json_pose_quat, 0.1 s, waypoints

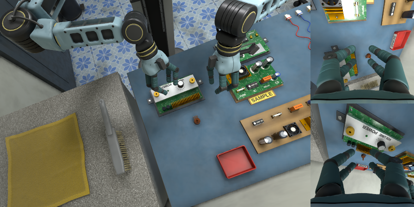R 470 -30 112, 43 22 -88, -55 83 -6, 32, tips 19 -24 131, 19 24 131, -19 25 131, -19 -24 130. L 516 142 120, 30 -5 -95, 95 8 29, 28, tips 19 22 131, 19 -22 131, -19 -22 131, -19 22 131. Base. Camera 731 -40 660, -35 -7 -93, 19 97 -14
{"right": {"position": [0.470, -0.030, 0.112], "rotation": [0.246, -0.284, 0.926, 0.044], "gripper": 0.032, "thumb": [0.019, -0.024, 0.131], "index": [0.019, 0.024, 0.131], "middle": [-0.019, 0.025, 0.131], "ring": [-0.019, -0.024, 0.130]}, "left": {"position": [0.516, 0.142, 0.120], "rotation": [0.128, 0.673, 0.724, 0.082], "gripper": 0.028, "thumb": [0.019, 0.022, 0.131], "index": [0.019, -0.022, 0.131], "middle": [-0.019, -0.022, 0.131], "ring": [-0.019, 0.022, 0.131]}, "base": [0.000, 0.000, 0.000]}

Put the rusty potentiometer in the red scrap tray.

{"right": {"position": [0.478, -0.144, 0.122], "rotation": [0.227, -0.287, 0.931, -0.019], "gripper": 0.031, "thumb": [0.019, -0.023, 0.131], "index": [0.019, 0.025, 0.131], "middle": [-0.019, 0.025, 0.130], "ring": [-0.019, -0.025, 0.131]}, "left": {"position": [0.575, 0.079, 0.110], "rotation": [0.202, 0.386, 0.900, -0.010], "gripper": 0.029, "middle": [-0.019, -0.021, 0.131]}}
